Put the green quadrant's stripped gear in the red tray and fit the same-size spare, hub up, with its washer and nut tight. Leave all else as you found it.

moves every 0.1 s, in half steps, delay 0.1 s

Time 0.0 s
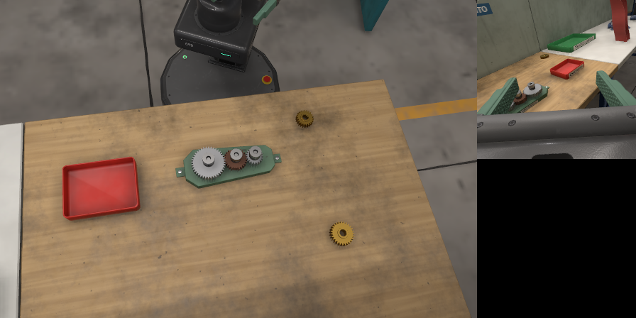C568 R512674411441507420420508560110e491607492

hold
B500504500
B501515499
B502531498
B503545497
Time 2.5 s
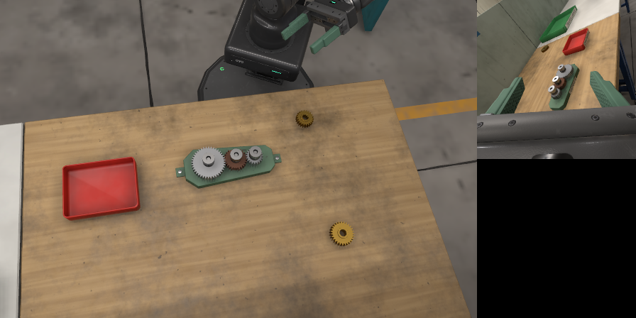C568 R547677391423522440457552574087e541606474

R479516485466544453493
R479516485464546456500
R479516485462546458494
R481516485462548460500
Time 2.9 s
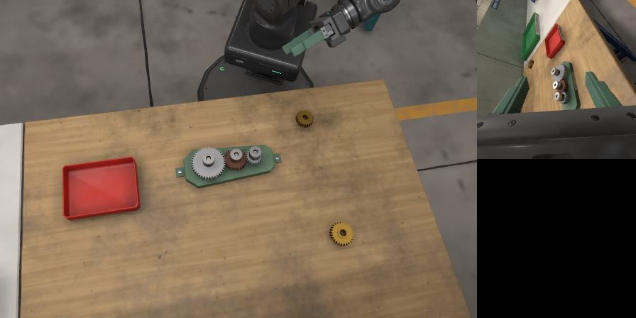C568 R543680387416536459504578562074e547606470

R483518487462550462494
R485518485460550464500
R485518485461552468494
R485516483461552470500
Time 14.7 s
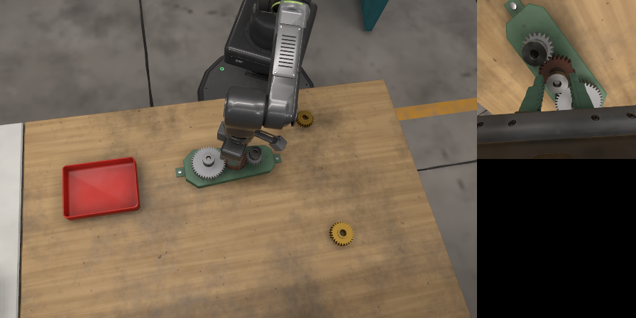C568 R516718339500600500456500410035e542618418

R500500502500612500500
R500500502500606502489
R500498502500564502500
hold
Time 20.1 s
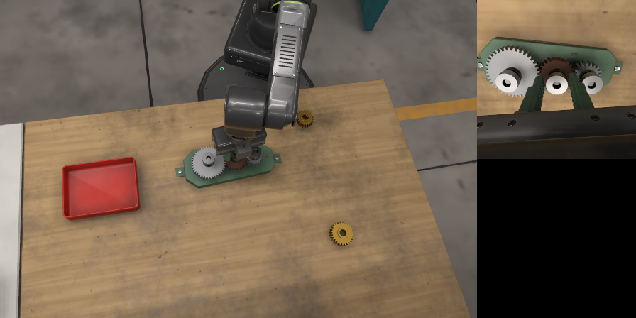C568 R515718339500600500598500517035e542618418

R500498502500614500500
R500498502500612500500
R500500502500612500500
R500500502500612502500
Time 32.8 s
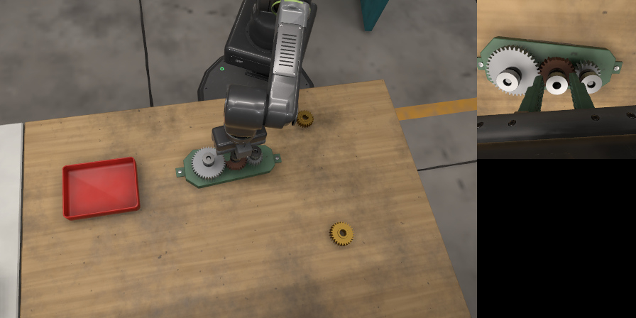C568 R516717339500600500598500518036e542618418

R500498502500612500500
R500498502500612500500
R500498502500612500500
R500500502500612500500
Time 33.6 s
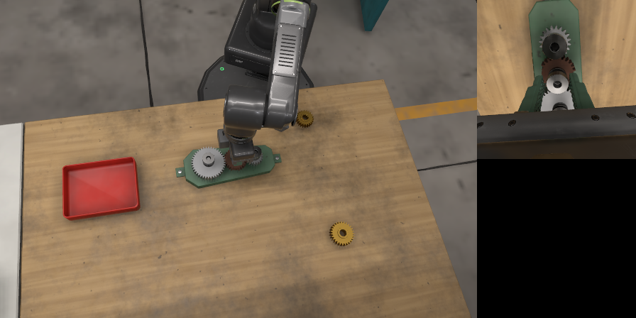C568 R515717339500600501507501400036e542618418

R500498500498612500500
R500498502500604500489
R500500502500564500500
hold
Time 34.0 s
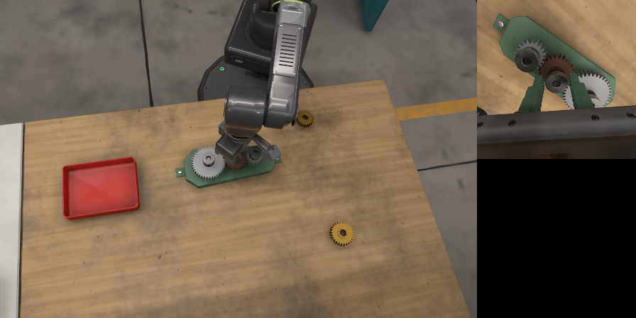C568 R516717339500600501432500426036e542618418

R500498502500500500500
R500498502500488500500
R500498502500450500493
R500498502500410500500
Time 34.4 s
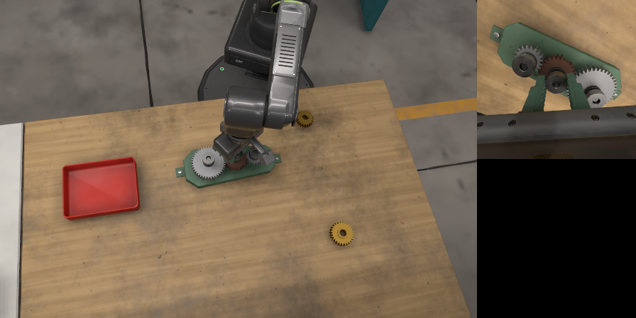C568 R516717339500600501428501431029e542618418

R500498502500390500500
R500498502500388500500
R500498504500388500500
R500498504500388500500
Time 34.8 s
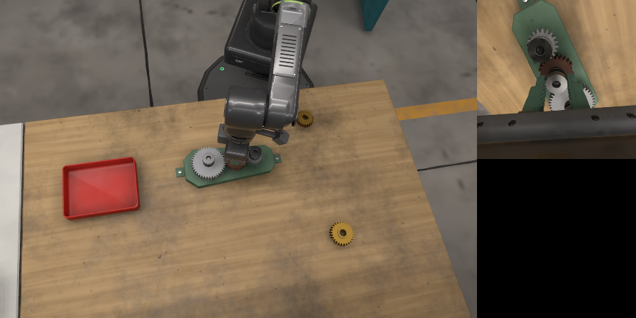C568 R516717339500600501493501400029e542618418

R500498504500386500500
R500498504500386498500
R500498504500388498500
R500498504500388500500
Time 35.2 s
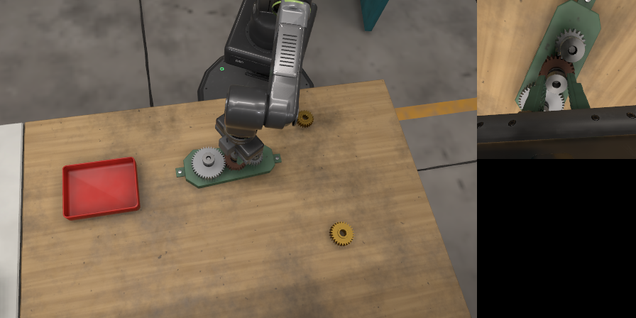C568 R516717339500600500570500428029e542618418

R500498504500386500500
R500498504502386500500
R500498504502388500500
R500498504500388500500
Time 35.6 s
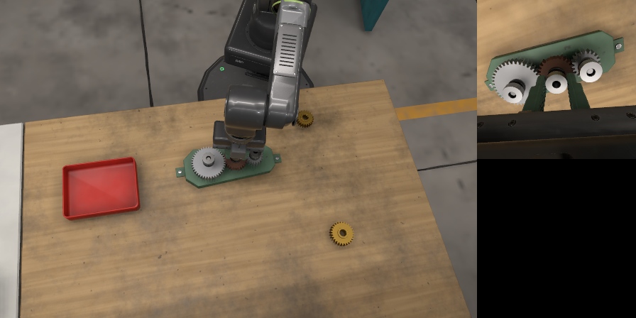C568 R516717339500600500600500504029e542618418

R500498504500388500500
R498498504502388500500
R498498504502386500500
R498498504500386500500
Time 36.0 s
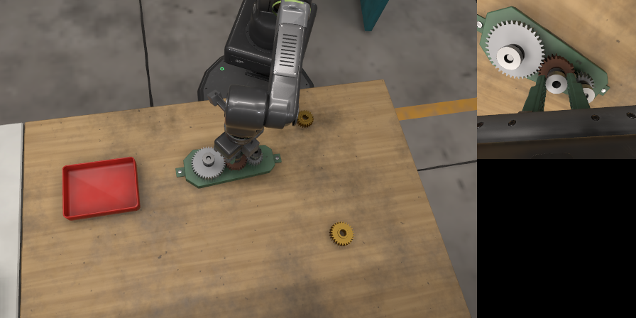C568 R516717339500600500564500576029e542618418

R498498504500388500500
R498498504500396500500
R498494504500434500500
R498492502500476500500
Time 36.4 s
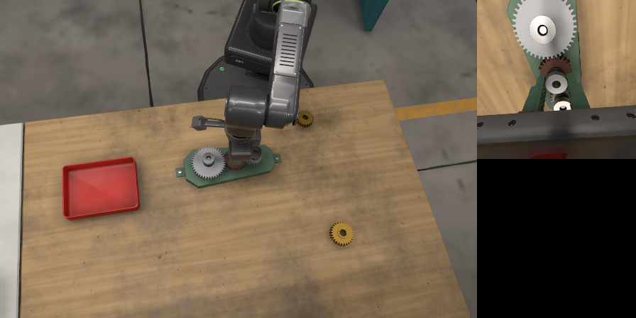C568 R516717339500600500488500599029e542618419

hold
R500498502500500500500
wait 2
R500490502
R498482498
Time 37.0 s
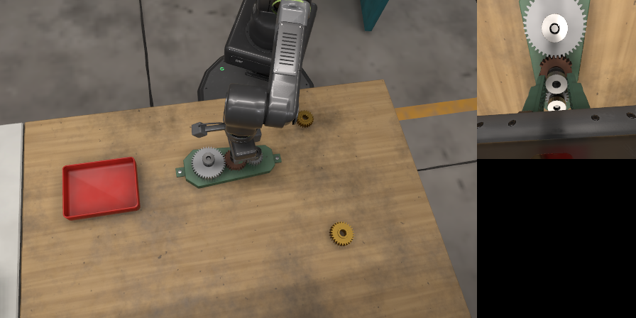C568 R516716339500600500477500597029e542618419

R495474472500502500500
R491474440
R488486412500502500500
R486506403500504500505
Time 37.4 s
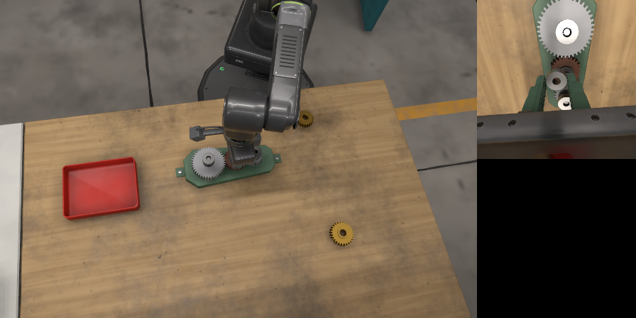C568 R515712333500600500478500598030e542620415

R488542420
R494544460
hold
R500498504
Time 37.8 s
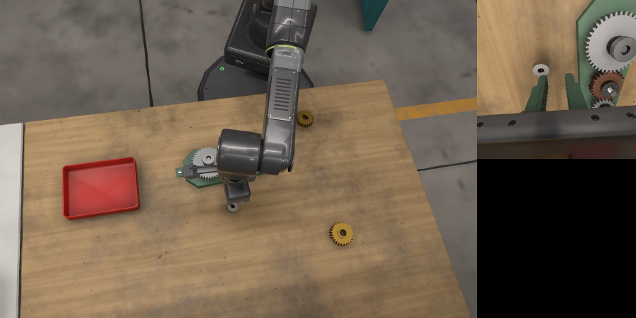C568 R512718316500600501480499598025e540630400

hold
R500498502500500500514
R500484502
R500464504
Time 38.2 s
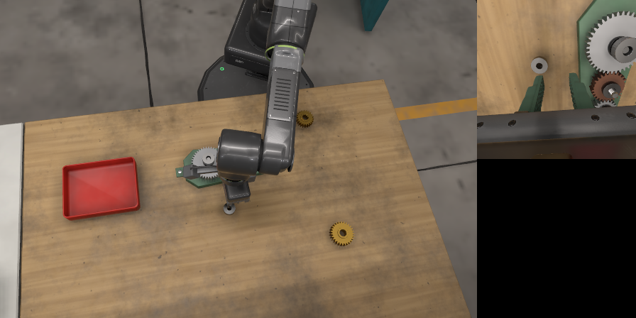C568 R512718317500600501480499598039e540630400

R503460528498502500500
R509472564
R512484588500504500500
R514494591500504500497
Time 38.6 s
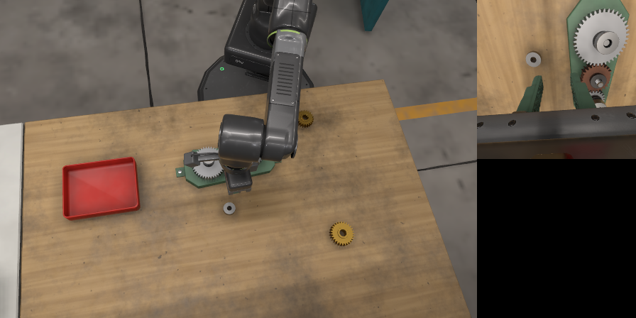C568 R513711323500600500481500598039e541625407

R511504574
R506510548502502500500
R503512524
R500506510500502500500
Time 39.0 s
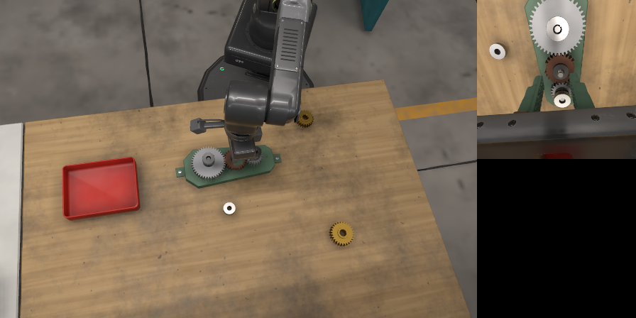C568 R515712338500600500483500599036e542618419

hold
hold
hold
hold
R502516502
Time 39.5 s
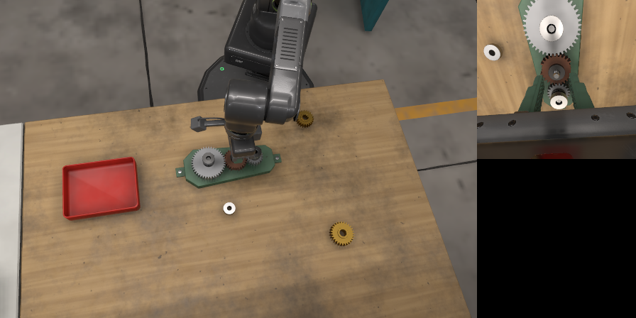C568 R515713339500600500484500599036e542617420

R502532502
R500536502
R500530502
R500518502
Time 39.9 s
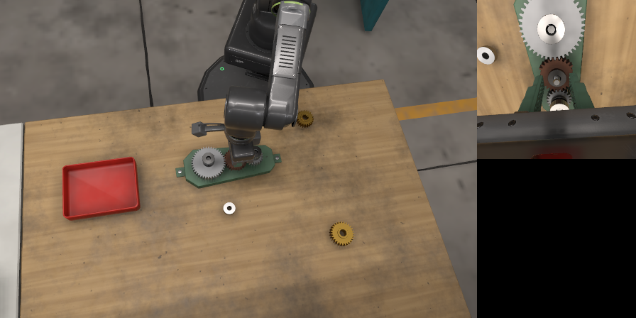C568 R516719339500600500484500599036e542618418

hold
hold
R500498502500500500485
hold
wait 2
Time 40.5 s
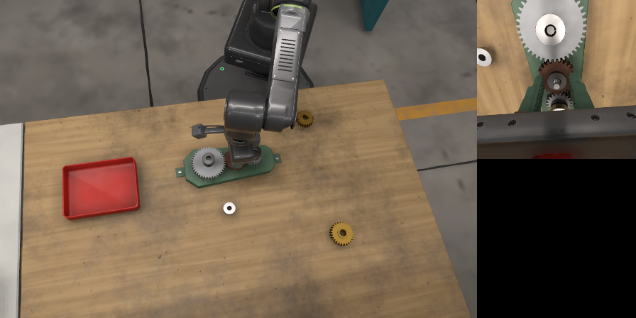C568 R516721339500600500484500599036e542619417

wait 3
R500498502500500500490
hold
hold
R500474502
R504452498
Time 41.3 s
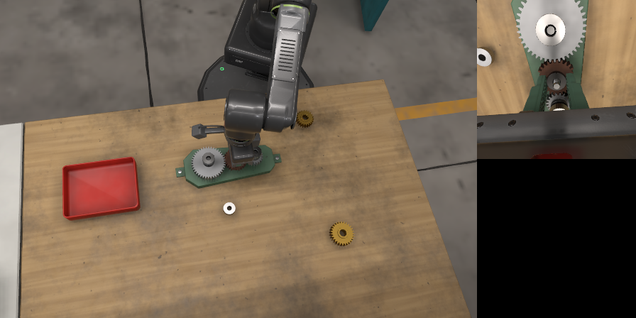C568 R516720339500600500484500599027e542619417

R517450471
R531466441
R542488418
R544508414
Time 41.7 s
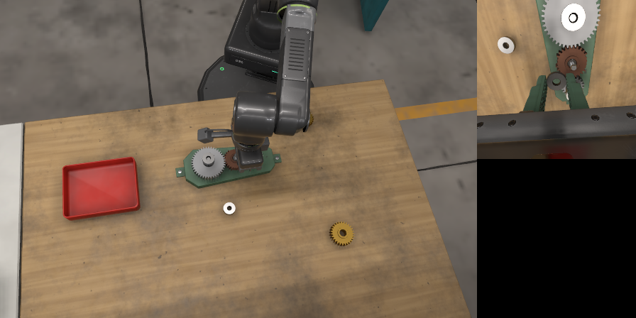C568 R520711330500600500484500599027e543620415

R535544432
R524576457
R511582481
R502570496
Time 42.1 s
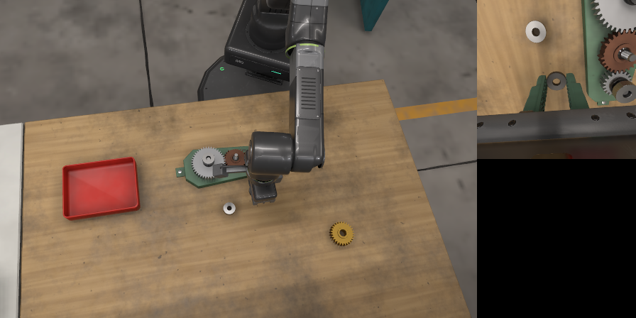C568 R527723317500600501484499599027e546629402

R500548504
R500530504500500500511
R500512502
hold
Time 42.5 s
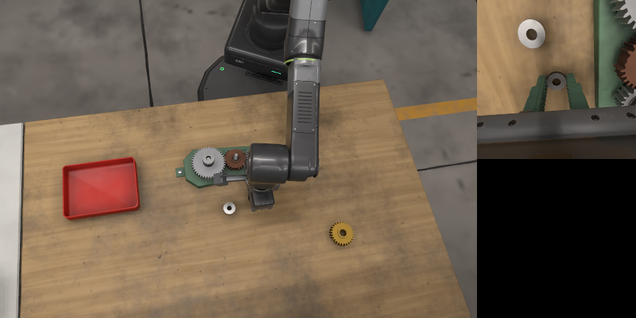C568 R527732317500600501484499599027e546632398

hold
hold
hold
R500486502
R500468502
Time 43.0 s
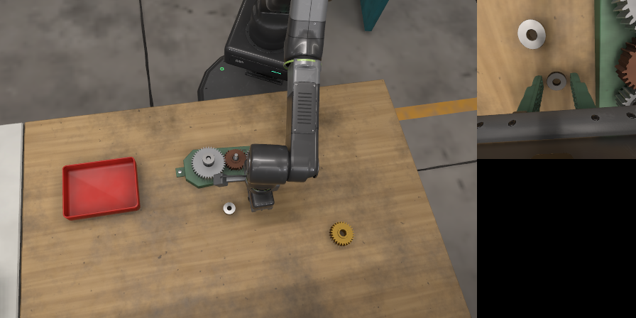C568 R527733317500600501484499599038e546632397

R498436502
R496410508498500498511
R483410531
R471426559500500500528
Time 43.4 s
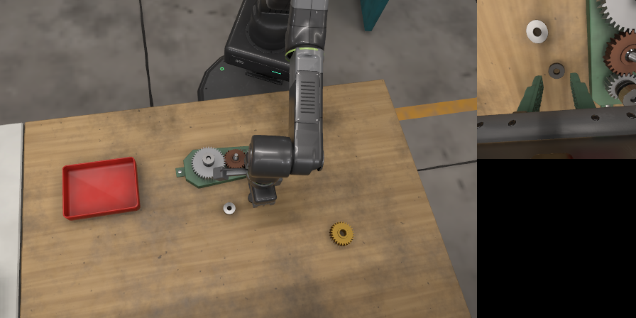C568 R527720317500600500484500599038e546628402

R458458582
R454486590500500500512
R461506574
R476512549
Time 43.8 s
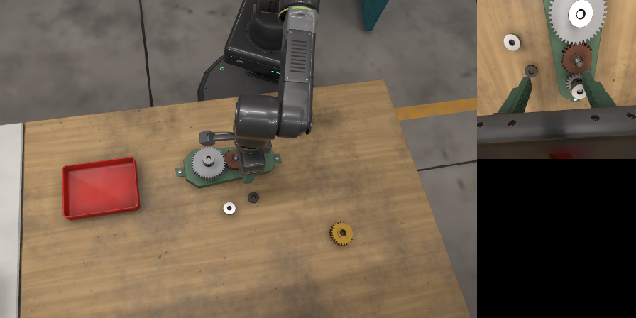C568 R519711333500600499484501599071e543619416

R489510523
hold
R500500502
hold
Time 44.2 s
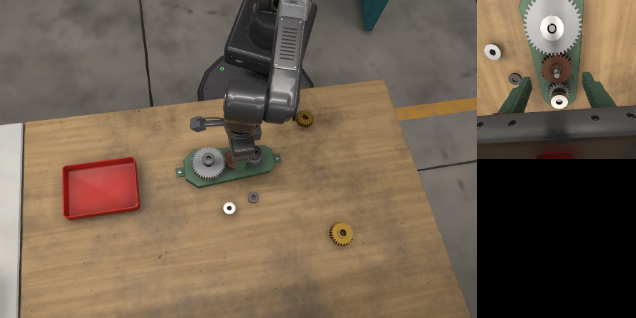C568 R516713339500600500484500599071e542617420

R500502504
R500514504
R500530502
R500540500
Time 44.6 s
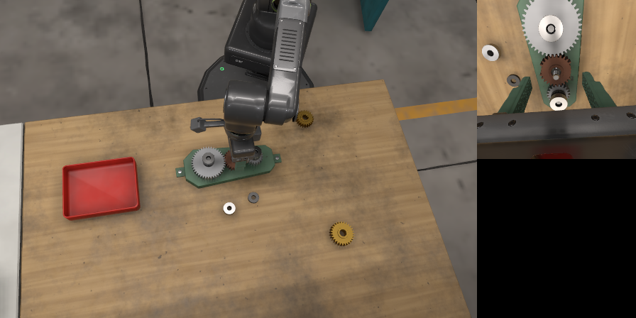C568 R516715339500600500484500599071e542618420

R500540502
R502536504
R502530502
R500518502
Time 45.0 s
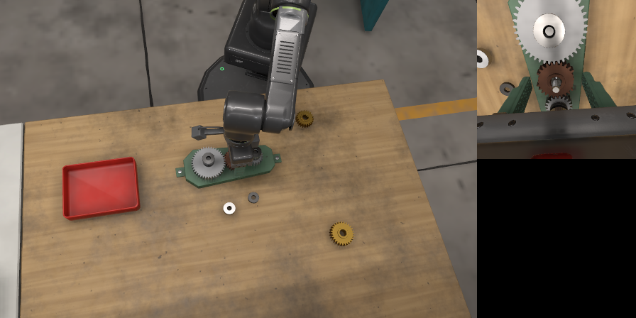C568 R516723339500600500484500599071e542619416

hold
R500498502
R500498500500500500471
hold
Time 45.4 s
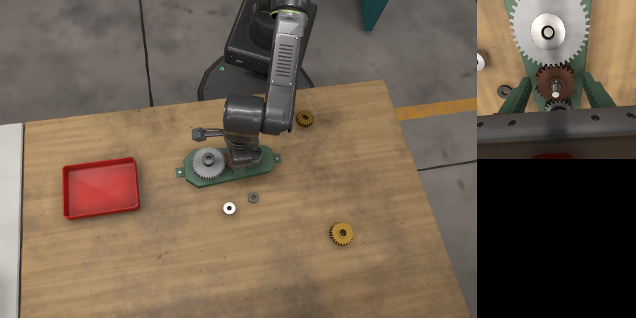C568 R516725339500600500484500599071e542620415

hold
hold
hold
hold
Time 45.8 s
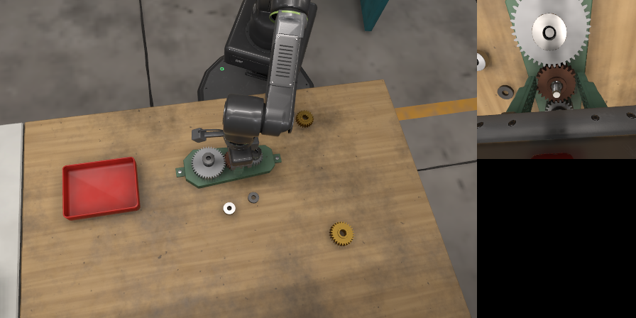C568 R516725339500600500484500599053e542620415

hold
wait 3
R500482506
R500462506
R500442506
